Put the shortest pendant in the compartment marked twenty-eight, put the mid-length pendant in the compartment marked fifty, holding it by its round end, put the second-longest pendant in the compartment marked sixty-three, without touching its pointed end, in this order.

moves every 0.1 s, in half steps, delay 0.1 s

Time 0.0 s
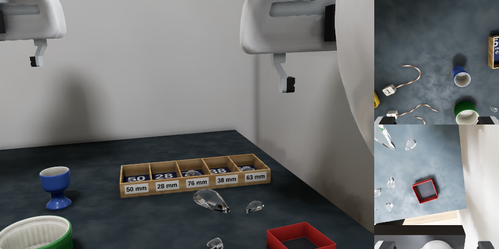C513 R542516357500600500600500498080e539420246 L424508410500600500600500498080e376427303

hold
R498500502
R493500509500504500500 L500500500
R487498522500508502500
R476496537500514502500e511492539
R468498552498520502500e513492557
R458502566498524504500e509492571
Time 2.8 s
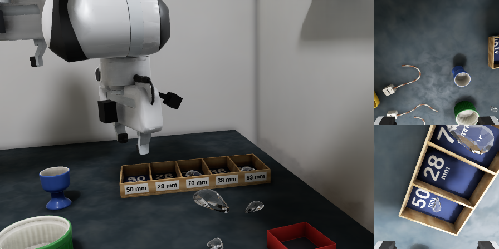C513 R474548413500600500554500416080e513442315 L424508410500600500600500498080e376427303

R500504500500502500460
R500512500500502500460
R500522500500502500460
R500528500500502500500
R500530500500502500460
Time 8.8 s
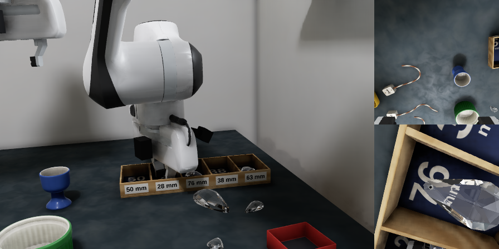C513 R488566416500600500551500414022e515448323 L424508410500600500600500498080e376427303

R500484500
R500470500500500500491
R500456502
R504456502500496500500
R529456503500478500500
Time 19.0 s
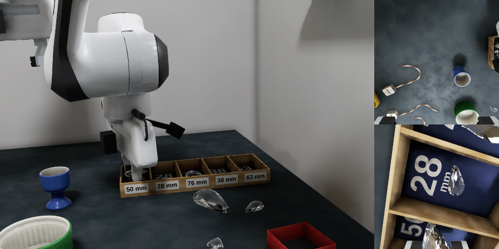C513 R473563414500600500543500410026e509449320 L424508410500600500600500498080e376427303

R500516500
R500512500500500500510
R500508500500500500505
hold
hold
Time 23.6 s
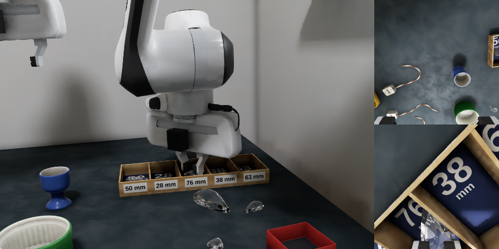C513 R501562417500600500577500436013e522444322 L424508410500600500600500498080e376427303

R498498500500530500500
R500492500500512500533
R502486500500510500500
R502482500500516500500
R500486500500512500500
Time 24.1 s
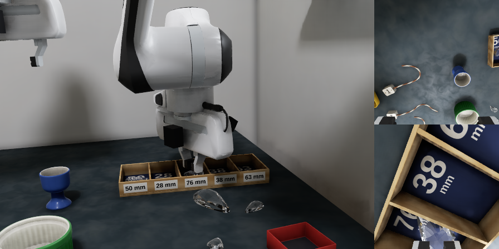C513 R502561417500600500557500418013e520444321 L424508410500600500600500498080e376427303

R500492500
R500496500
hold
R500498500
hold
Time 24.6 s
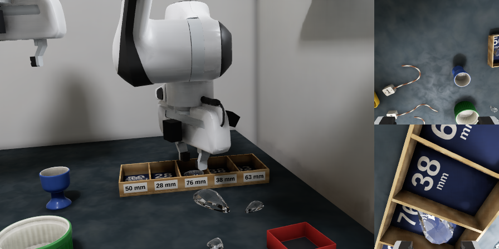C513 R502559417500600500552500415046e520443320 L424508410500600500600500498080e376427303

hold
hold
R500506502
R500512502
R500516500
R500516500
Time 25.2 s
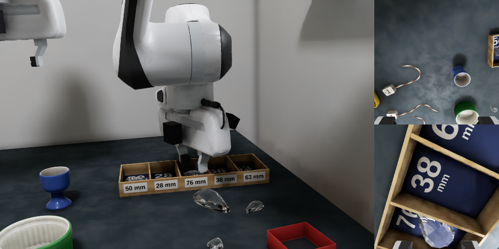C513 R502560417500600500552500415046e520444320 L424508410500600500600500498080e376427303

R500516500
R500518500
R500516500
R500512500
R496506502500506500500
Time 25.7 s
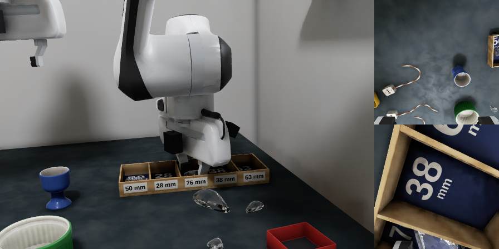C513 R502565417500600500552500415046e519446322 L424508410500600500600500498080e376427303

R493502505500514500500
R491500507500518498500
R493500507500518500500
R493500507500518500500
R495500507500516500500
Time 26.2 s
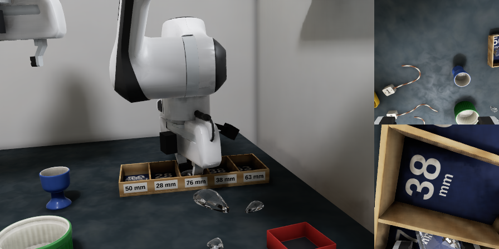C513 R500565418500600500540500408046e517447323 L424508410500600500600500498080e376427303

R498500504500496500500
R506500499500476500500
R510502501500470500500
R508504501500472500500
R504504502500482500500
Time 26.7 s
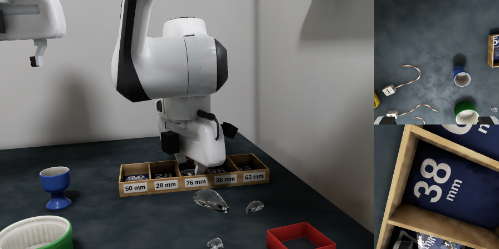C513 R501565419500600500551500414046e518448323 L424508410500600500600500498080e376427303

hold
hold
R500500500500500500496
hold
hold
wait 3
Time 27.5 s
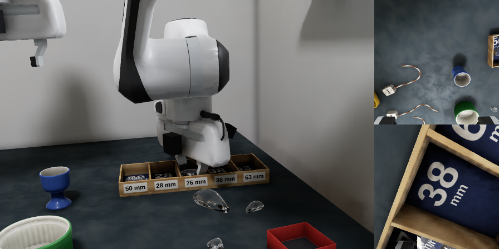C513 R501566419500600500556500417042e519448324 L424508410500600500600500498080e376427303

hold
hold
R500500500500494500496
R500498500500488500500
R502498500500490500500
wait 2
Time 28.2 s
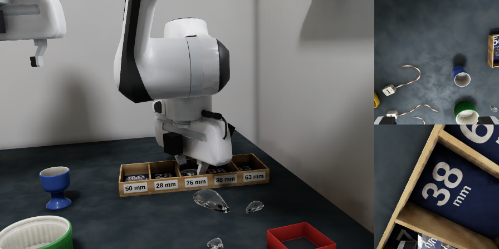C513 R501565419500600500561500420038e519448324 L424508410500600500600500498080e376427303

R500500500500500500491
hold
hold
hold
R500490500500496500492
R500478500500494500500
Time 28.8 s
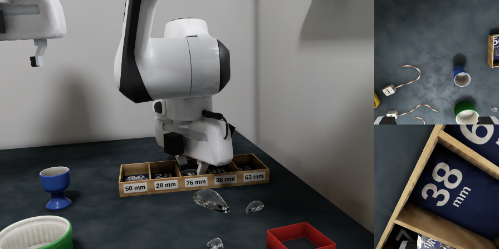C513 R501566419500600500561500421035e519448324 L424508410500600500600500498080e376427303

R500462502
R504456502
R524458501
R549466504
R575482507
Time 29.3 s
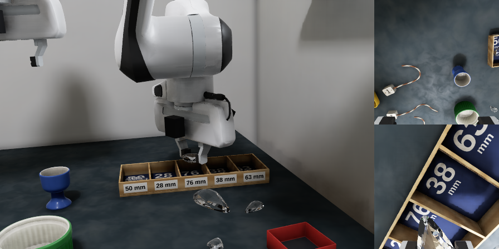C513 R503556419500600500563500422035e521443320 L424508410500600500600500498080e376427303

R588494508
R590500507500498500500
R580502509
R553510506
R527518503
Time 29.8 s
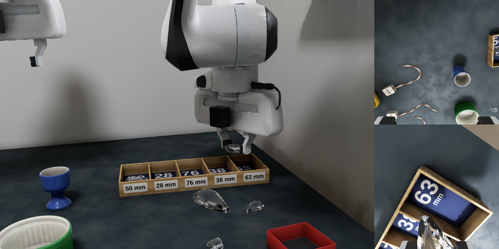C513 R525554421500600500564500423035e529441321 L424508410500600500600500498080e376427303

R508518499
R504512500
R500506500
R500504500
hold
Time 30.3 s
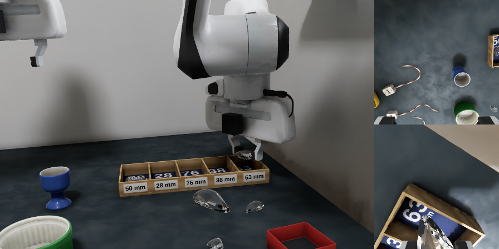C513 R529558422500600500564500423035e530443322 L424508410500600500600500498080e376427303

R500500500
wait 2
R500504502
R500508502
R500514500
R500514500
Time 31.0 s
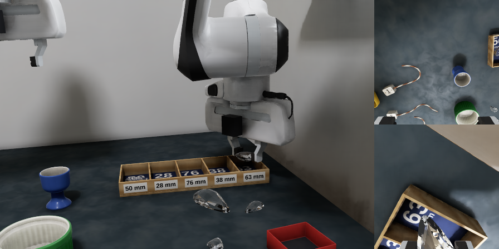C513 R529559422500600500564500423035e530443323 L424508410500600500600500498080e376427303

R500516500
R500516500
R498516498500504500500
R498514500500508500500
R498514500500510500500
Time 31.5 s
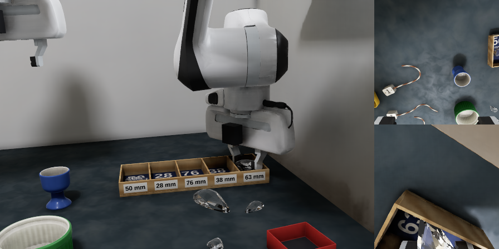C513 R529563422500600500563500422035e529445325 L424508410500600500600500498080e376427303

R500512500500508500510
R500508500500504500504
hold
hold
hold
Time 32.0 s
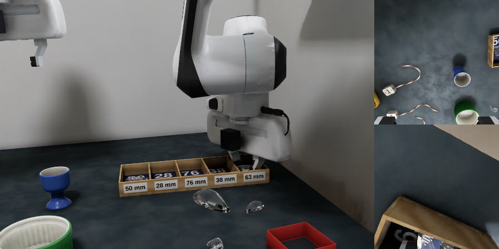C513 R528566422500600500558500419043e529447326 L424508410500600500600500498080e376427303

hold
hold
hold
hold
hold
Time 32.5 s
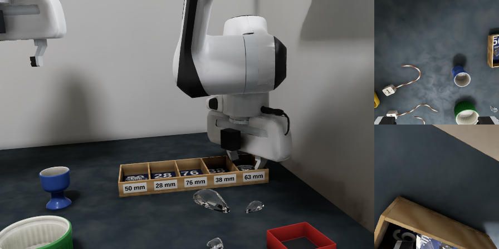C513 R528565422500600500558500419039e529447326 L424508410500600500600500498080e376427303

hold
hold
R500484500
R500468500500500500540
R500454500500500500540
R498448496500500500540
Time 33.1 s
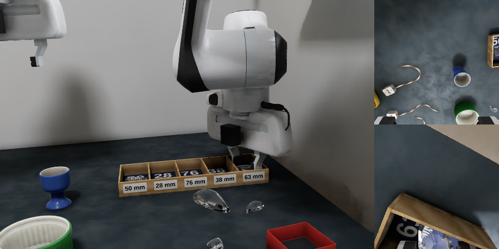C513 R528562422500600500558500419039e529445324 L424508410500600500600500498080e376427303

R486430486500500500540
R471414473500500500540
R459416463500500500527
R456428455
R463448462
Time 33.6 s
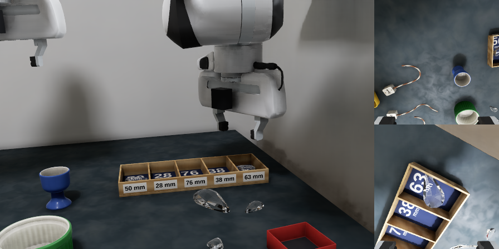C513 R523543417500600501558500419079e530434313 L424508410500600500600500498080e376427303

R475464475
R489484489
R496494497
hold
hold
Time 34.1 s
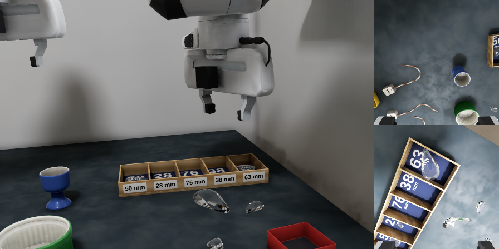C513 R517534411500600500558500419080e530429305 L424508410500600500600500498080e376427303

hold
hold
hold
hold
hold
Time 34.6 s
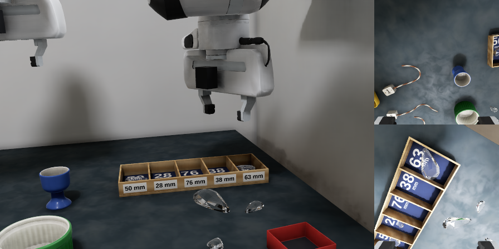C513 R517535411500600500558500419080e530429305 L424508410500600500600500498080e376427303

hold
hold
hold
hold
hold
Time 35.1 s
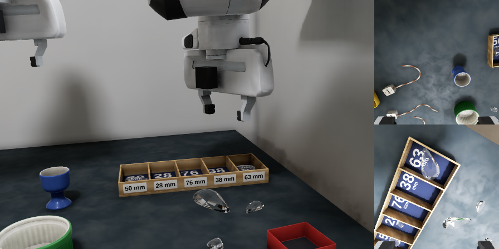C513 R517535411500600500558500419080e530429305 L424508410500600500600500498080e376427303

done
